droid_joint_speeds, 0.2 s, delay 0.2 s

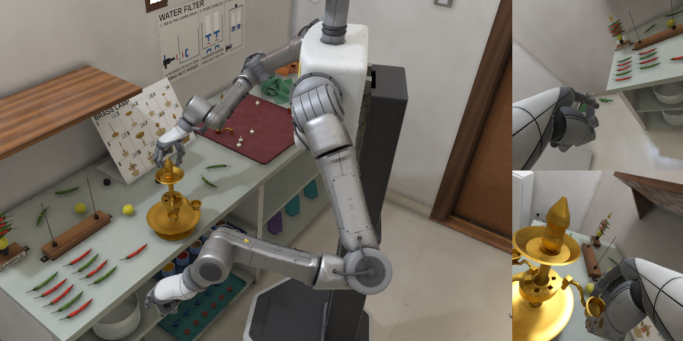R joints 41 41 -73 111 20 -51 60, 568 -39 181, -1 13 -99, 85 52 6, 26, tips 15 30 134, 26 72 135, 7 72 135, -11 47 60. L joints -31 39 20 126 39 -63 12, 345 563 203, 0 0 -100, -99 -17 0, 0, tips 27 -85 102, 31 -119 131, 6 -43 70, -11 -41 64. Torso joints 916. Base. Camera 26 1246 1189, 14 -79 -60, -98 -20 2

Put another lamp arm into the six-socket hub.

[-0.05, -0.06, -0.01, -0.07, -0.06, 0.02, 0.00, 0.89, 0.000, -0.010, 0.005, 0.000, 0.000, 0.000, 0.000, 0.005, 0.005, 0.000, 0.000, 0.000, 0.00, 0.00, 0.00, 0.00, 0.00, 0.00, 0.00, 1.00, 0.000, 0.000, 0.000, 0.000, 0.000, 0.000, 0.000, 0.000, 0.000, 0.000, 0.000, 0.000, 0.000, 0.000, 0.000, 0.00]
